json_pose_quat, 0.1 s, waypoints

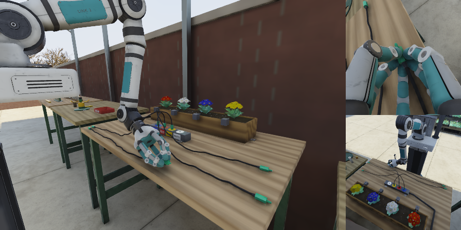R 351 -252 841, 2 -84 -54, -1 54 -84, 12, tips 0 -18 144, 13 -5 147, 8 9 147, -8 9 146, -13 -5 147. Base. Camera 27 -643 1119, 68 70 -22, 72 -70 -3
{"arm": {"position": [0.351, -0.252, 0.841], "rotation": [0.005, -0.009, 0.878, -0.478], "gripper": 0.012, "thumb": [0.000, -0.018, 0.144], "index": [0.013, -0.005, 0.147], "middle": [0.008, 0.009, 0.147], "ring": [-0.008, 0.009, 0.146], "little": [-0.013, -0.005, 0.147]}, "base": [0.000, 0.000, 0.000]}

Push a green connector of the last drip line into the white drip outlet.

{"arm": {"position": [0.373, -0.241, 0.871], "rotation": [0.005, -0.016, 0.915, -0.404], "gripper": 0.000, "thumb": [0.000, -0.007, 0.138], "index": [-0.013, 0.006, 0.128], "middle": [-0.008, -0.010, 0.130], "ring": [0.007, -0.008, 0.131], "little": [0.014, 0.006, 0.127]}}
